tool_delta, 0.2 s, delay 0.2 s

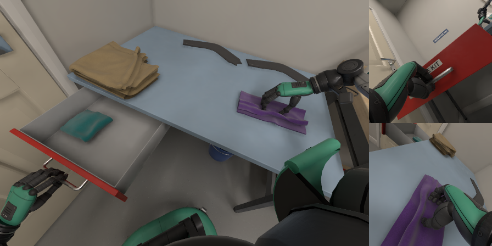R 393 387 383, -5 100 -2, -93 -4 36, 52, tips 15 12 124, 21 79 125, 4 79 125, -12 79 122, -27 82 110. L -351 507 130, 36 47 81, -23 88 -41, 0, tips 15 -42 123, 20 -53 124, 4 -53 124, -13 -56 121, -28 -56 109. Base. Head -25 42. Camera 1207, 7 80 60, 100 -9 0

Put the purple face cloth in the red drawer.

R500500503499500500488t500505500i500493500m500493500r500491500l500496500 L500499499500501498500t507467481i499518490m500502499r500503499l502506498
